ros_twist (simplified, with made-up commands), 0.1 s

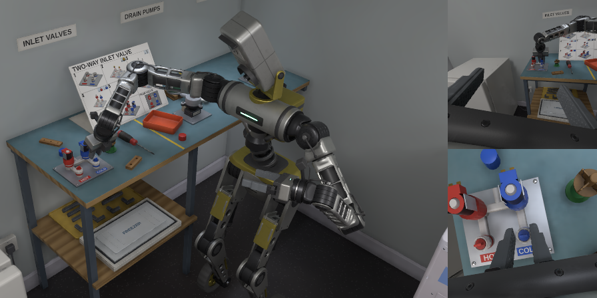R 449 -443 68, 0 -44 -90, -100 0 0, 23. L 389 229 304, 28 -96 -7, -91 -25 -34, 110. Base. Camera 1331 822 1154, -66 -50 -57, -64 76 8

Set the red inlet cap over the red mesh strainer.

right_twist: {linear: {x: -0.058, y: 0.118, z: 0.148}, angular: {x: 0.33, y: -0.39, z: 0.59}}
right_gripper: {position: 0.054}
left_twist: {linear: {x: 0.000, y: 0.000, z: 0.000}, angular: {x: 0.00, y: 0.00, z: 0.00}}
left_gripper: {position: 0.110}
cmd_vel: {linear: {x: 0.000, y: 0.000}, angular: {z: 0.00}}
